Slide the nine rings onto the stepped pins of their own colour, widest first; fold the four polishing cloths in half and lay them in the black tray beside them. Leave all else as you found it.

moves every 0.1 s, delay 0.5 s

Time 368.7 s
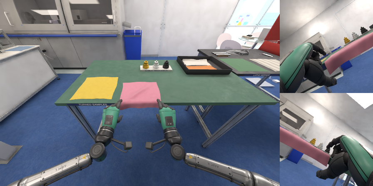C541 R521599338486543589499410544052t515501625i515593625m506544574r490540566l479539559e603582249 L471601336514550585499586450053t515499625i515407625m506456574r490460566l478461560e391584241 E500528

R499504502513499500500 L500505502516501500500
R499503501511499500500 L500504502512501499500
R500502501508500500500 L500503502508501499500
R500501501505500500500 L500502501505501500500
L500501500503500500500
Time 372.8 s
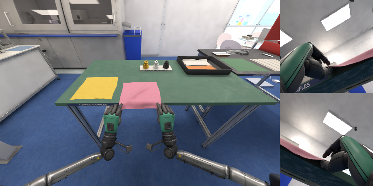C541 R521597341483501598499400501000t515534625i517553626m506544575r490540567l479539560e596587253 L471597338518501598500600499000t515465625i517449626m507456574r490460566l478461560e398589245 E500528

Rt500509497i501491497m500499499r500500499l500500499 Lt502481492i503520491m500500497r500500497
Rt502516494i503484494m500500497r500500497l501500497 Lt502478492i504519491m500500497l501499497
Rt502521491i504480491 Lm500500497r500500497
Rm500500497r500500497 Lm500500497r500500497l500500498
Rm500500497r500500497l501500497 Lm500500497l500500498
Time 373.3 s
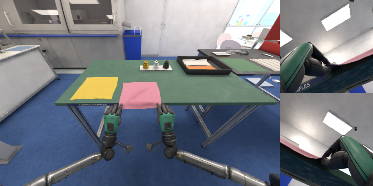C541 R521597341482501598499400501000t515538626i517552626m506544575r490540567l479539560e596587253 L471597338518501598500600499000t515465625i517451625m507456574r490460566l478461560e398589245 E500528

Rm500500497r500500497 Lm500500497r500500497l500500498
Rm500500497r500500497 Lm500500497l500499498
Rm500500497r500500497l500500498 Lm500500497r500499497l500499498
Rm500500497l500500498 Lm500500497r500499497l500499498
Rm500500497r500501497l500500498 Lm500500497l500499498
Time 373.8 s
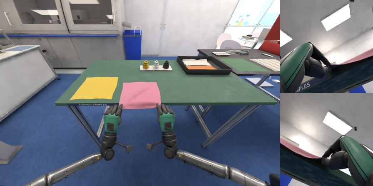C541 R521597341483501598499400501000t514539625i517550625m506544571r490540563l479539557e596587253 L471597338518501598500600499000t515464625i517451625m507456569r490460561l479460556e398589245 E500528

R500497500m500500497l500501498 L500497500m500499498r500499498l500499498
R500492501m500500497 L500492501m500499498
R500486503m500501498r500501499e505494504 L500486503r499499499
R500480504l500501499 L500480505r499499499
R500474507497500500500r499501499 L500474507497500500500
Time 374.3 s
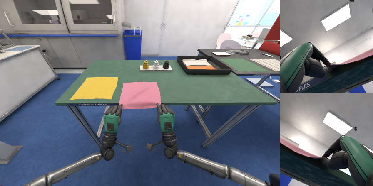C541 R521597341483501598499400501000t514540625i517550625m507544566r490540559l479539553e596587253 L471597338518501598500600499000t515464625i517451625m507456564r490459557l478459553e398589245 E500528

R500469510492501500500r499501499 L500469510492500500500
R501467512489501500500l500501500 L501466513488500501500r500499500e489488504
R501466514488501501500r500502499 L501467516487499501500e491488506
R501467517487500501500 L500469519487499500500e495491508
R501469518487500500500 L500470520487500500500e497492511
